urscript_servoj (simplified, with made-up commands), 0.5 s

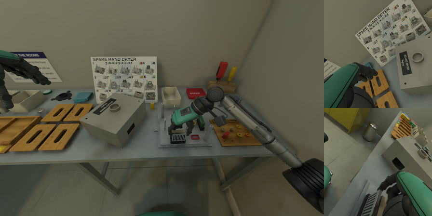R joints 44 40 -36 111 82 -86 -39, 422 -89 82, -3 0 -100, 1 100 0, 37, tips 15 11 124, 15 82 125, 6 44 63, -10 42 56, -22 41 51. L joints 77 95 -39 122 90 -83 30, 417 364 311, 0 0 -100, -100 0 0, 96, tips 15 12 123, 21 -106 124, 4 -106 125, -13 -107 122, -28 -104 102. Torso joints 240. Base. Camera 145 -3 479, 75 -3 -66, -3 -100 0
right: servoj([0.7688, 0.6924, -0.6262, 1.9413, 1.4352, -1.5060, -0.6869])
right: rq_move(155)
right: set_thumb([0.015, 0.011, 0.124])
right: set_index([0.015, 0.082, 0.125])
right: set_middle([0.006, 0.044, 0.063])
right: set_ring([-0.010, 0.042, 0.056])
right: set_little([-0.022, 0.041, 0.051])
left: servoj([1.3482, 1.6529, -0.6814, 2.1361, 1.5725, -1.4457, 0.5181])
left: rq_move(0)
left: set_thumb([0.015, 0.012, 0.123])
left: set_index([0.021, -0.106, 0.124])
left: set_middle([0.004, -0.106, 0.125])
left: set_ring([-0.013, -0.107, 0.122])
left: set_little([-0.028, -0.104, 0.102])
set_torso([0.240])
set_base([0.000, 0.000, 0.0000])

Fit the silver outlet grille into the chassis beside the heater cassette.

right: servoj([0.7414, 0.6965, -0.6342, 1.9296, 1.4190, -1.4808, -0.7156])
right: rq_move(196)
right: set_thumb([0.017, 0.047, 0.116])
right: set_index([0.019, 0.046, 0.116])
right: set_middle([0.006, 0.045, 0.063])
right: set_little([-0.022, 0.042, 0.051])
set_base([0.000, 0.000, 0.0002])
